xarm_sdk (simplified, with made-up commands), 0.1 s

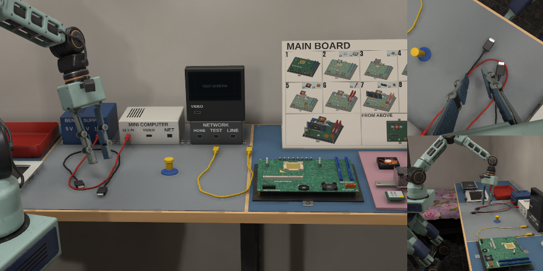R 497 20 68, -15 -29 -95, -90 44 0, 33. Camera -881 -756 682, 88 32 -35, 33 -94 -4
arm.set_servo_cartesian([497.0, 19.6, 67.9, 179.8, -18.8, -116.3])
arm.set_gripper_position(203)

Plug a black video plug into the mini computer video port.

arm.set_servo_cartesian([483.8, 13.1, 66.2, 179.9, -19.4, -125.3])
